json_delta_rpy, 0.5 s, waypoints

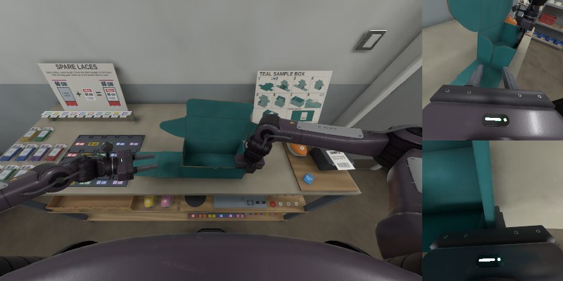R 411 -142 894, -1 11 -99, 2 -99 -11, 9. L 411 236 993, 37 -83 -41, -89 -44 8, 44. Base. Head 0 52. Camera 128 2 1494, 61 0 -79, 0 -100 0

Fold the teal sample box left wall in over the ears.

{"right": {"position": {"x": -2.4, "y": -5.8, "z": -5.8}, "rotation": {"roll": 7.1, "pitch": 0.6, "yaw": -0.6}, "grip": 0.04}, "left": {"position": {"x": -51.6, "y": 10.7, "z": -21.1}, "rotation": {"roll": -5.6, "pitch": 8.8, "yaw": 26.6}, "grip": 0.10}}
